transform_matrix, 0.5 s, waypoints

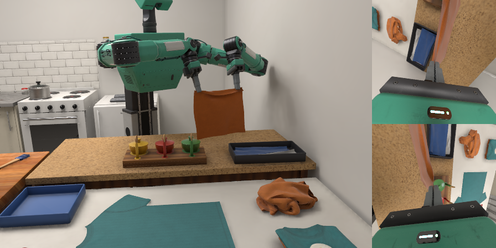R 442 18 286, 38 1 -92, 87 -34 36, 2. L 510 198 285, 32 -15 -94, -87 35 -35, 2. Base. Camera 1610 -885 503, -79 56 -25, 58 81 -3
right matrix: 0.313 0.868 0.384 0.442 0.939 -0.343 0.010 0.018 0.141 0.358 -0.923 0.286; gripper: 0.002
left matrix: -0.379 -0.869 0.318 0.510 -0.925 0.348 -0.152 0.198 0.021 -0.352 -0.936 0.285; gripper: 0.002
base: 0.000 0.000 0.000

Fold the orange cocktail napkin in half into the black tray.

right matrix: 0.317 0.864 0.390 0.485 0.937 -0.348 0.010 0.080 0.144 0.363 -0.921 0.293; gripper: 0.000
left matrix: -0.385 -0.865 0.321 0.567 -0.923 0.354 -0.154 0.255 0.019 -0.356 -0.934 0.293; gripper: 0.000
base: 0.001 0.000 0.000
